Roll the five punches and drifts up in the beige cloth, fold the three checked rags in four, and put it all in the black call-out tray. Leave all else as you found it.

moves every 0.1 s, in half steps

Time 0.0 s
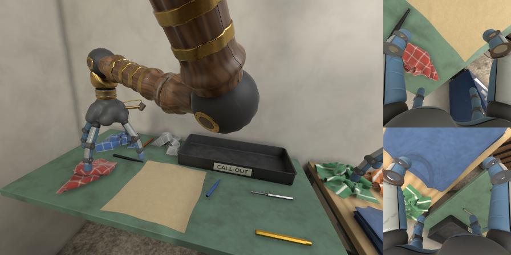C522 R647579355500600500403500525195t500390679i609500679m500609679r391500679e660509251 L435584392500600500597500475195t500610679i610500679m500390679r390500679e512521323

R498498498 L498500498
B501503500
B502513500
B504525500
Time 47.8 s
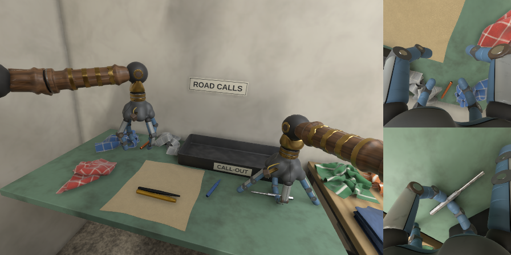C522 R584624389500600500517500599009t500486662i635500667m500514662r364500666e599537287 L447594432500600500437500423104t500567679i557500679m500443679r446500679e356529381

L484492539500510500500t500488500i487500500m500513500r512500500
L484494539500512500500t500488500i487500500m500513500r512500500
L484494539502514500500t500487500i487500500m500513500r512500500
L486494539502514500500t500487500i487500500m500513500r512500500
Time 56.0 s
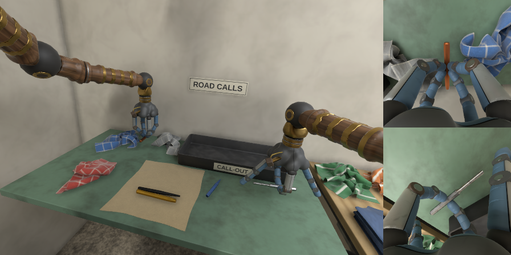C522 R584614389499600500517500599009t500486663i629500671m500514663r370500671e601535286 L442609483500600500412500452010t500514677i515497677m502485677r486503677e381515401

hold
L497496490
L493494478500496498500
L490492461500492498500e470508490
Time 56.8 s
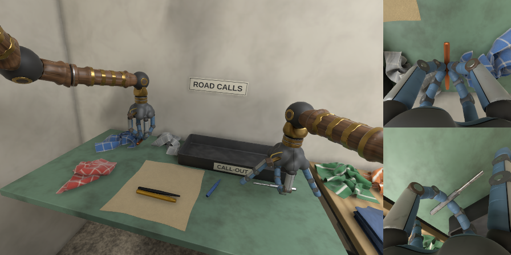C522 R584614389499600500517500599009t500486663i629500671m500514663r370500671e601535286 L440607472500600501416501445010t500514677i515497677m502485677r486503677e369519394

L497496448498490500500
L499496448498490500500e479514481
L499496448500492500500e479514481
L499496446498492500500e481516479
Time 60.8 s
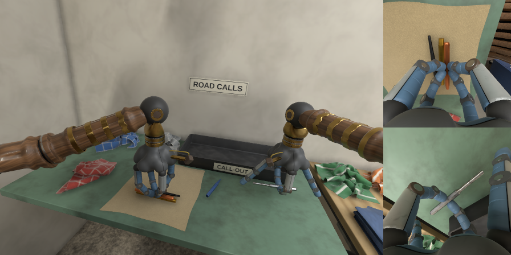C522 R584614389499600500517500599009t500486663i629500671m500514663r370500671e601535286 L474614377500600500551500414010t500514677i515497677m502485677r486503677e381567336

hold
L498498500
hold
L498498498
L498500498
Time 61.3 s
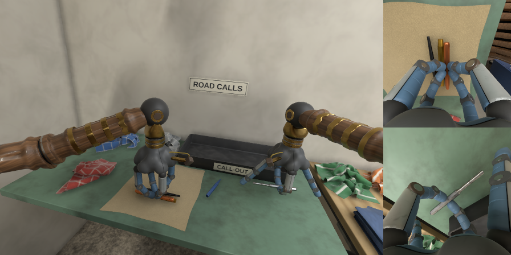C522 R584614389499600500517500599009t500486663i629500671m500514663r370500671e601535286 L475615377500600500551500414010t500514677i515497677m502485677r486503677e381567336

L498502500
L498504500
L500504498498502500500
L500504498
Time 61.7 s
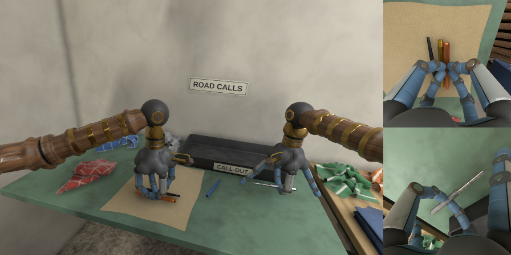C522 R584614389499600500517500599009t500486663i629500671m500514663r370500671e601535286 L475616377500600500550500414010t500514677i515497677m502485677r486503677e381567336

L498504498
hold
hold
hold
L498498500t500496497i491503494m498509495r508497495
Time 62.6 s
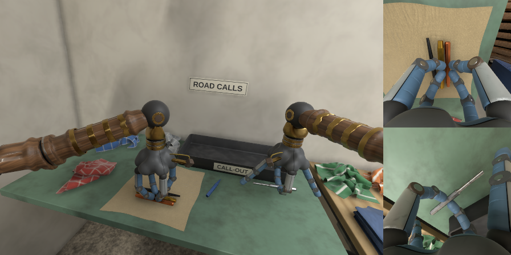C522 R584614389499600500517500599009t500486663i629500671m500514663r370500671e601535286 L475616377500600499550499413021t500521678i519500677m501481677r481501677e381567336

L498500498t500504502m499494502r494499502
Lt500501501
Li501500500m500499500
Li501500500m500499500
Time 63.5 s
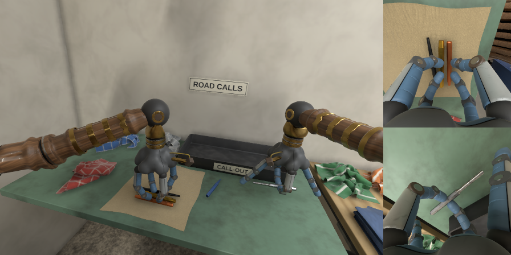C522 R584613389499600500517500599009t500486663i629500671m500514663r370500671e602535286 L475615377500600499550499413030t500525679i525500679m500475679r475500679e382567336

R490478493 L492462500500506500500i501500500
R482476491500502498500 L486460501500514500500
R469480490 L468468502502522500500i499500500
R452486491500502500500 L452478501502528500500
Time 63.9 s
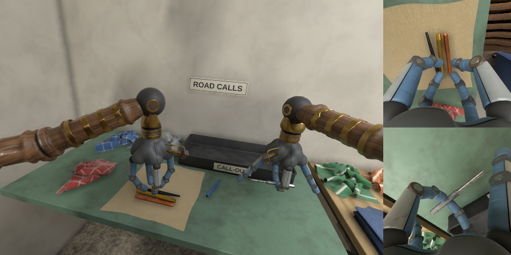C522 R580609387500600500518500598009t500486663i629500671m500514663r370500671e601535285 L470607377500600501538500408031t500525679i525500679m500475679r475500679e379565339

R444490491 L438484503500530500500
R438492491500502500500 L432488502498528500500e428468528
R437492488 L432490504498524500500e417452545
R436492490500502500500 L434490504500522502500e410432563
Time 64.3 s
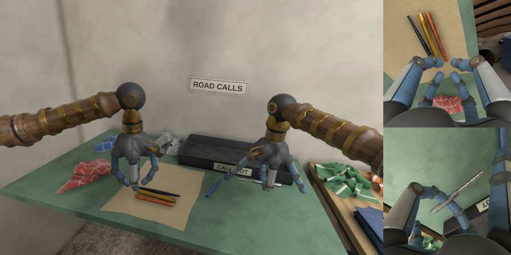C522 R568608386500600501519499598009t500486663i629500671m500514663r370500671e598538285 L458605378500600501521500402031t500525679i525500679m500475679r475500679e361557346

R434492490 L432490504500522502500e413426559
R432494490498502500500 L432490504498522500500e422438532
R432494490 L434492504498522500500
R432494490e483514519 L436494504498524500500
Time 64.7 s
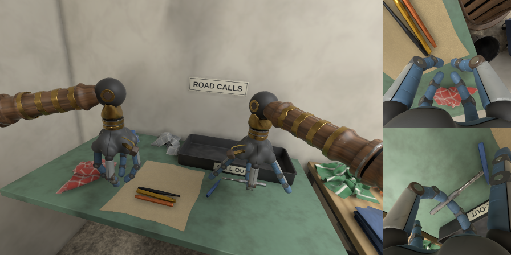C522 R554607384501600500521500598009t500486663i629500671m500514663r370500671e594542288 L443603379500600501504501400031t500525679i525500679m500475679r475500679e343543353

R430496490500502500500e481514519 L440496503498524500500
R434498490 L444496503500524500500
R432500492 L450498505500524500500
R432500492 L454500505500524500500
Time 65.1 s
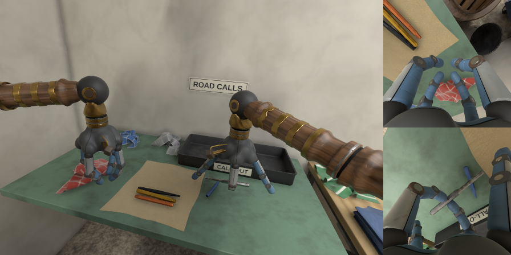C522 R537607382501600500522500598009t500486663i629500671m500514663r370500671e589545292 L430603381500600501482501402031t500525679i525500679m500475679r475500679e331533353

R434498494 L456500504498522500500
R434498494500502500500 L456498504500520500500
R432500492 L458498502500520500500e471476484
R432500492 L460498502500520502500e473480482
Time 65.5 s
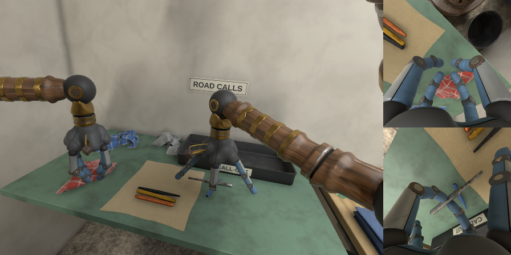C522 R522607381501600500523500597009t500486663i629500671m500514663r370500671e582550297 L420603382500600500467500406031t500525679i525500679m500475679r475500679e322526350

R434498492 L462498502500520502500
R434498494502502502500 L462498504500520500500
R434500494e466514526 L462500504500520500500
R434500494 L464498502500520500500
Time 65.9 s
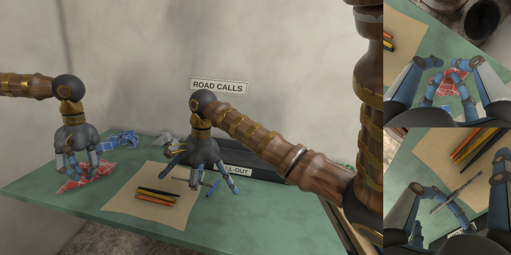C522 R509607380500600500524500597009t500486663i629500671m500514663r370500671e575553301 L413603383500600501454500411031t500525679i525500679m500475679r475500679e315518348

R434500494 L466498502500522500500
R434500494 L466498502500524500500
R436500492500502500500 L466498500500528500500
R440502495 L468498498500530500500
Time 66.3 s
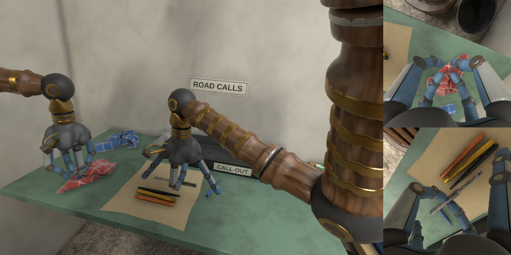C522 R492607379501600500525500597009t500486663i629500671m500514663r370500671e566557307 L404603383500600500436500424031t500525679i525500679m500475679r475500679e310509348

R440504495 L472498498500530500500
R444506495e465508522 L474498497500528502500
R446514495e467506520 L476498493500530502500
R450522497e469506516 L480498493500530500500
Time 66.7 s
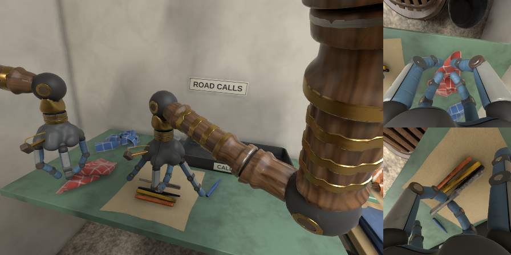C522 R481610379501600500525500597009t500486663i629500671m500514663r370500671e557559311 L399603383500600501422500438031t500525679i525500679m500475679r475500679e306500349

R468520496 L486498493500524500500
R486514497 L494498494500516500500
L500498496500510500500
R502500496
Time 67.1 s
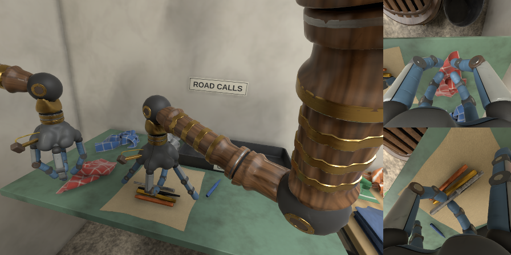C522 R476613379501600500525500597009t500486663i629500671m500514663r371500671e554560312 L396603382500600501414500450031t500525679i525500679m500475679r475500679e305496350

hold
R500498498
hold
hold
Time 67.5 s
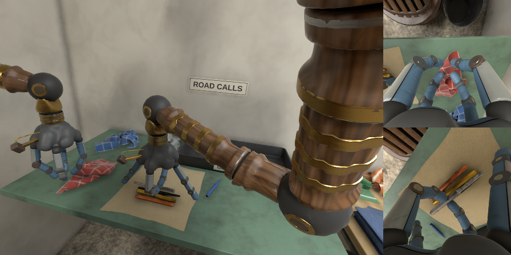C522 R476613379501600500525500597009t500486663i629500671m500514663r371500671e554560312 L396603382500600500414500450031t500525679i525500679m500475679r475500679e305496350

R504498496 L502498498
R506500496 L504498498
hold
hold
hold
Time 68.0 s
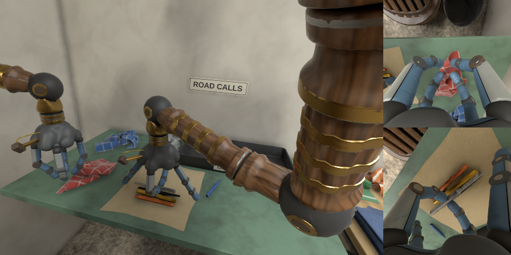C522 R477613379500600500525500597009t500486663i629500671m500514663r371500671e555560311 L397603382500600500414500450031t500525679i525500679m500475679r475500679e305496350

R500502496
R500508496
R500514494500502500500
R500518492
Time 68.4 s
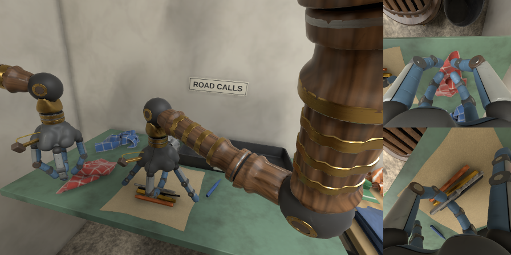C522 R477615378500600500525500597009t500486663i629500671m500514663r371500671e554560311 L397603382500600500414500450031t500525679i525500679m500475679r475500679e305496350

R500520492
R500518494
R500514496
R502510496
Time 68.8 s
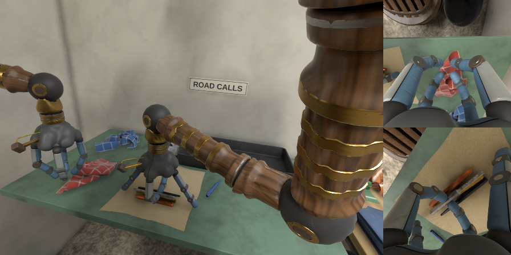C522 R476620377501600500526500597009t500486663i629500671m500514663r371500671e554561309 L397603382500600500414500450031t500525679i525500679m500475679r475500679e305496350

R502504496
hold
hold
Rt500503497m500496497
Rt500501499m500499499
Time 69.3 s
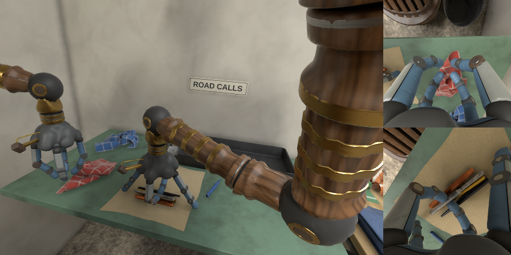C522 R477620377501600500526500597009t500486663i629500671m500514663r371500671e554561309 L397603382500600500414500450031t500525679i525500679m500475679r475500679e305496350

Rt500499500m500501500
Rt500499500m500501500
Rt500497500i501500499m500502500r499500499
Rt500493500i508500494m500506500r492500494
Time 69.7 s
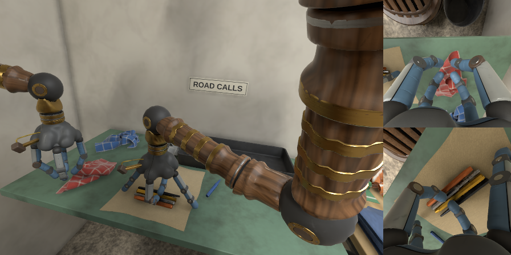C522 R477620377501600500526500597011t500485663i629500671m500516663r371500671e554561309 L397603382500600500414500450031t500525679i525500679m500475679r475500679e305496350

Ri507500495r493500495
Ri515500489r485500489
Rr489500491
Rr491500493
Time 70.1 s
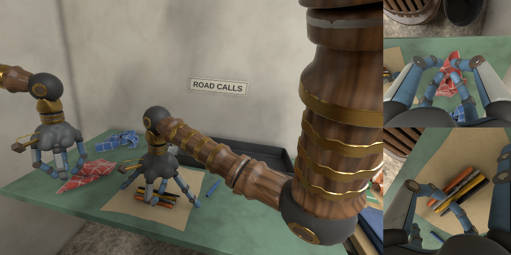C522 R477620377501600500526500597023t500479663i639500664m500521663r361500664e554561309 L397603382500600500414500450031t500525679i525500679m500475679r475500679e305496350

hold
Ri505500496r495500496
Ri505500496r496500496
Ri504500496
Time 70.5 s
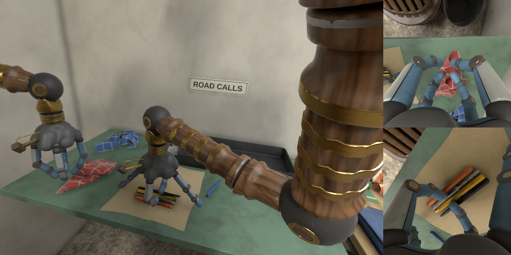C522 R477620377501600500526500597023t500479663i643500661m500521663r356500659e554561309 L397603382500600500414500450031t500525679i525500679m500475679r475500679e305496350

Rr498500498
Ri502500498r496500496
R502488498r497500497
R502474498i503500497r496500496
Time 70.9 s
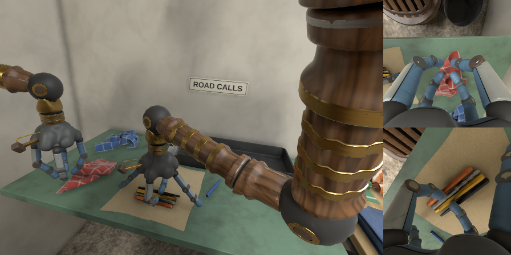C522 R477620377501600500526500597023t500479663i642500661m500521663r357500660e554561309 L397603382500600500414500450031t500525679i525500679m500475679r475500679e305496350

R510458499500498500500i505500496r495500496
R518448499500492502500e519488515
R538454502500488502500i504500496r496500496e533482514
R552466505500488500500i501500499r499500499e542480506
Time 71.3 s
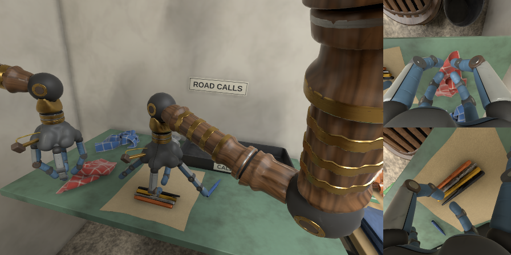C522 R481610378500600500521500598023t500479663i646500657m500521663r354500657e559559310 L397603382500600500414500450031t500525679i525500679m500475679r475500679e305496350

R560472507500488500500e552472509
R560476507500490500500e565458522
R548482507498492500500e553462519
R532488504498494500500e528480510
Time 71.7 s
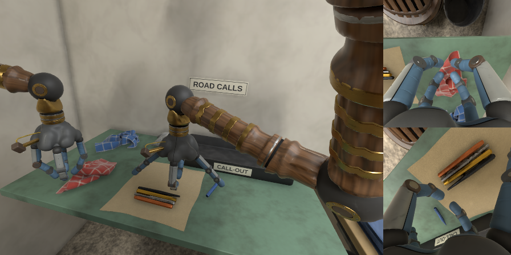C522 R493605380500600500513500599023t500479663i646500657m500521663r353500657e571551313 L397603382500600500414500450031t500525679i525500679m500475679r475500679e305496350

R516494501e510492503
hold
hold
hold
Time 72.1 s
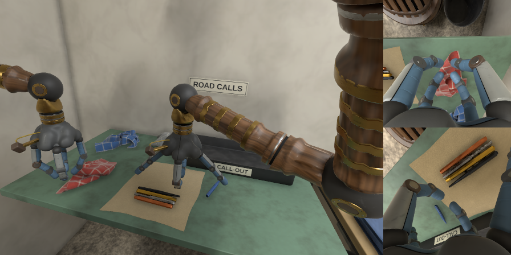C522 R495604380500600500512500599023t500479663i646500657m500521663r353500657e573550313 L397603382500600500414500450031t500525679i525500679m500475679r475500679e305496350

Rm500501500
Rt500489508i495500504m500511508r506500505
Rt500467516i484500512m500538518r517500512
Rt500437519i472500518m500565519r529500518
Rt500433510i469500517m500570509r530500517
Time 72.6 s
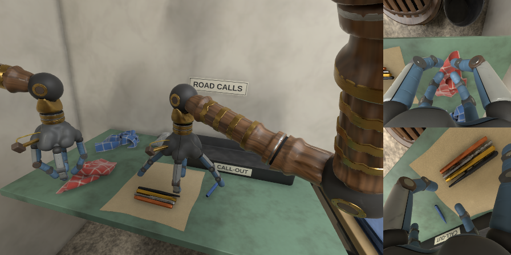C522 R495604380500600500512500599087t500447679i633500668m500553680r368500668e572550313 L397603382500600500414500450031t500525679i525500679m500475679r475500679e305496350

Rt500449501i477500511m500556499r522500511
Rt500469495
hold
hold
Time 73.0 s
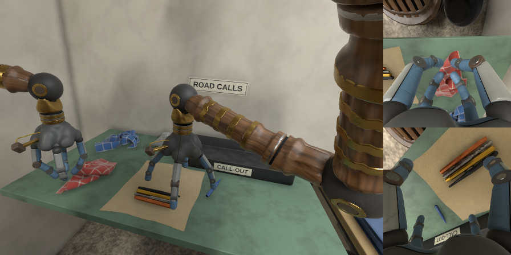C522 R495604380500600500512500599195t500392679i610500678m500608680r390500679e572550313 L397603382500600500414500450031t500525679i525500679m500475679r475500679e305496350

Rm500502499
hold
Rt500507500i496500500m500498499r503500500
R506498498t500514500i491500500m500492500r509500500
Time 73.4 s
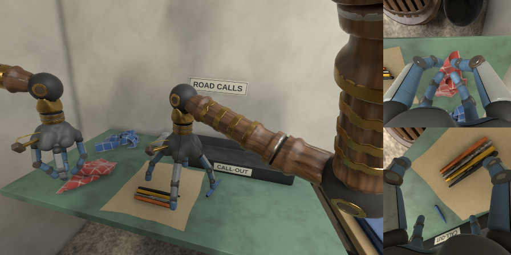C522 R495604380500600500512500599195t500391679i609500679m500609679r391500679e572550313 L397603382500600500414500450031t500525679i525500679m500475679r475500679e305496350

R512498501500498500500i488500500m500488500r512500500
R520498505500494500500t500509500i488500500m500488500r511500500
R526500507500494500500t500505500i488500500m500489500r511500500
R528500508502494500500t500504500i488500500m500489500r511500500
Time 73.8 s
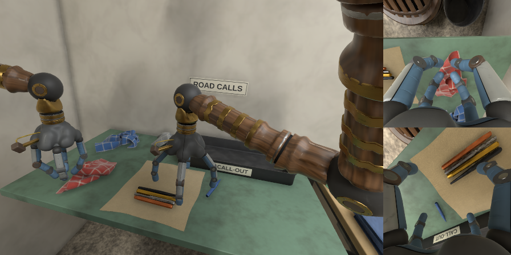C522 R498604381500600500509500600169t500406679i594500679m500595679r405500679e575549313 L397603382500600500414500450031t500525679i525500679m500475679r475500679e305496350

R526498507502494500500t500504500i488500500m500489500r511500500
R526498507500492500500t500506500i488500500m500489500r511500500
R526498507500492500500t500507500i488500500m500489500r511500500
R528498508500494500500t500508500i488500500m500489500r511500500
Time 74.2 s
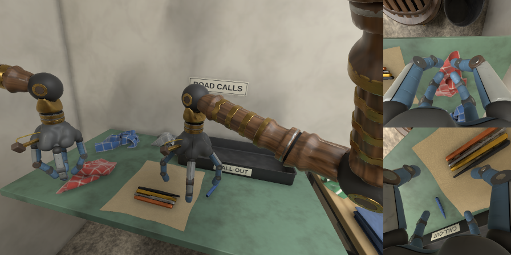C522 R503604383500600500503500600152t500411679i582500679m500583679r416500679e579547312 L397603382500600500414500450031t500525679i525500679m500475679r475500679e305496350

R528498508500494500500t500508500i488500500m500489500r512500500
R526500507500492500500t500509500i488500500m500488500r512500500
R526500507500492500500t500509500i488500500m500488500r512500500
R526498507500492500500t500509500i488500500m500488500r512500500
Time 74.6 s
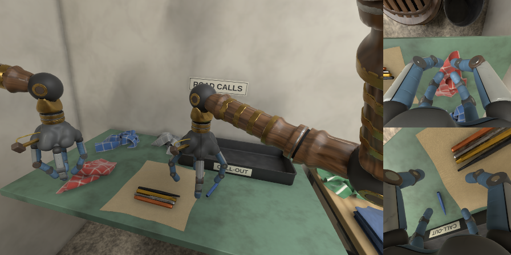C522 R509604386500600500497500600125t500423679i566500679m500568679r432500679e582544312 L397603382500600500414500450031t500525679i525500679m500475679r475500679e305496350

R528498510500492500500t500509500i488500500m500488500r512500500
R526498509500492500500t500511500i488500500m500488500r512500500
R526498509502490500500t500512500i488500500m500487500r512500500e520482505
R526498509502488500500t500512500i488500500m500487500r513500500
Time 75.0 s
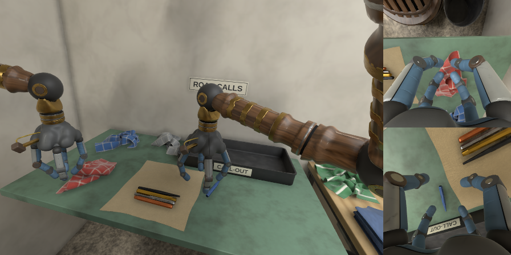C522 R515604388500600500490500600099t500436679i552500679m500554679r446500679e586541312 L397603382500600500414500450031t500525679i525500679m500475679r475500679e305496350

R526500507500490500500t500512500i488500500m500487500r513500500
R522500509500490502500t500512500i488500500m500487500r513500500
R520500509500490502500t500512500i488500500m500487500r513500500
R522502509500494500500t500512500i488500500m500487500r513500500
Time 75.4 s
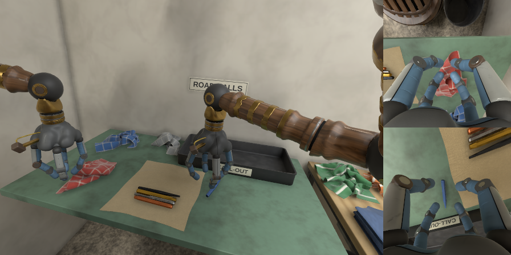C522 R520604391499600500482500598069t500451679i538500679m500539679r461500679e589538313 L397603382500600500414500450031t500525679i525500679m500475679r475500679e305496350

R521504511500496500500t500512500i494500500m500494500r506500500
R521508513500496500500t500512500i494500499m500493499r506500499
R519514511502496500500t500512500i497500500r504500500
R516518509502496500500t500501499i496500498m500495498r505500498
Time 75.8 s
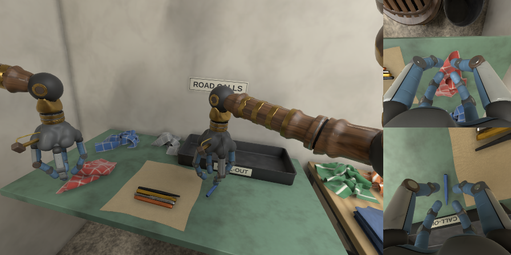C522 R523606394500600500479500598048t500464679i531500679m500531679r468500679e590537313 L397603382500600500414500450031t500525679i525500679m500475679r475500679e305496350

R514518507500496500500t500503498i491500497m500491497r509500497 L502498496
R508516504500496500500t500504500i499500500m500500501r501500500
R504512502t500504500i498500500m500499500r502500500
Rt500505499i497500498m500497498r504500498
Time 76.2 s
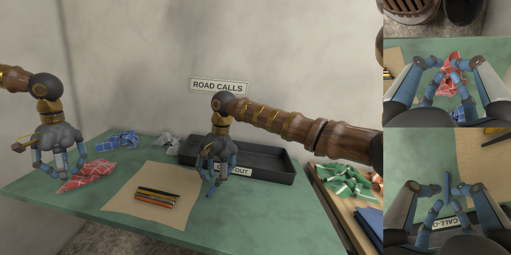C522 R526610395500600500476500597037t500470678i526500678m500527678r474500678e590537313 L397603382500600500414500450031t500525679i525500679m500475679r475500679e305496350

Rt500501501i503500501m500502501r498500501
Rm500503501
hold
R502500498i502500501
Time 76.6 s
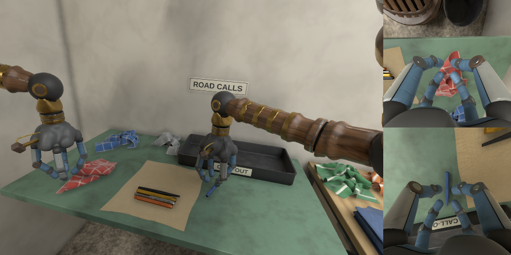C522 R526610395500600500476500597037t500471679i528500678m500527678r473500678e590537313 L397603382500600500414500450031t500525679i525500679m500475679r475500679e305496350

R502506498
R500512498500498500500r499500500
R500520498
R502526498
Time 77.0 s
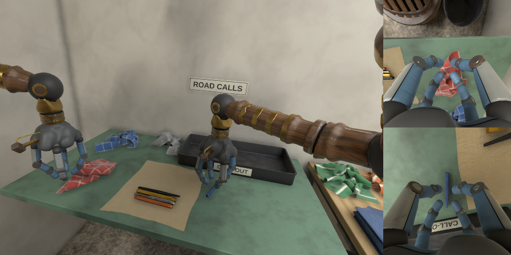C522 R526612396500600500476500597038t500471679i529500679m500529679r472500679e589538313 L397603382500600500414500450031t500525679i525500679m500475679r475500679e305496350

R502530498e496504504
R502530498
R502522498
R502514498
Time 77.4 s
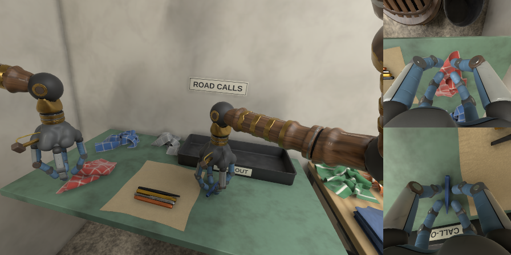C522 R526619396500600500476500597038t500471679i529500679m500529679r471500679e589539313 L397603382500600500414500450031t500525679i525500679m500475679r475500679e305496350

R500506498
R500502498
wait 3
Rt500500499
hold
hold
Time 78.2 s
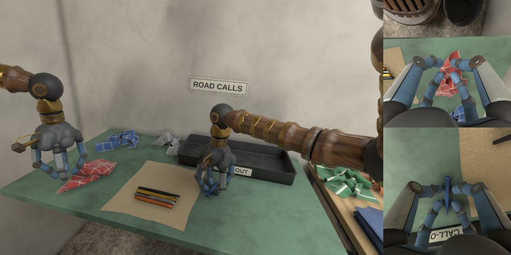C522 R526620396500600500476500597038t500471678i529500679m500529679r471500679e588539313 L397603382500600500414500450031t500525679i525500679m500475679r475500679e305496350

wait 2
Rt500504500i495500500m500495500r505500500
hold
Rt500504501i495500500
Rt500504501i495500500m500495500r505500500
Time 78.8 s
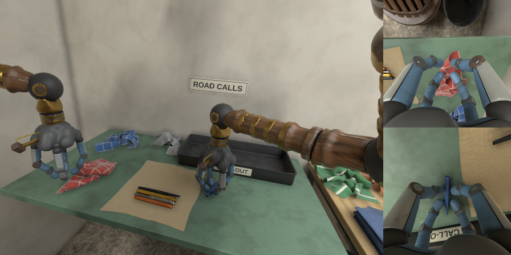C522 R526620396500600500476500597030t500475678i524500679m500524679r476500679e588539312 L397603382500600500414500450031t500525679i525500679m500475679r475500679e305496350

Rt500504500i495500500m500495500r505500500
Rt500505500i495500500m500495500r505500500
Rt500505500i494500500m500495500r505500500
Rt500505500i497500500m500499500r500501500
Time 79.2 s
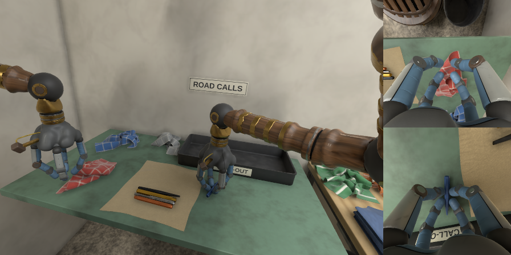C522 R526620396500600500476500597021t500479679i520500679m500520679r480499679e588539312 L397603382500600500414500450031t500525679i525500679m500475679r475500679e305496350

Rt500502498i496500497m500496497r504501497
R502500498t500504497i492500495m500491495r509501495
R502500498500500498500t500506495i488499493m499487493r513500493
Ri490498495m499490495r510501495
